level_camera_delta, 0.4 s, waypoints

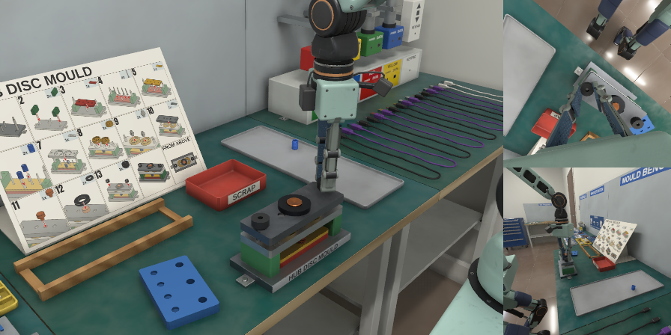R 130 436 802, 0 100 -1, 12 -1 -99, 27. Base. Camera 561, 0 46 89, 100 0 0

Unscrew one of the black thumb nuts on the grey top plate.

R500499500500390501491 B500500500
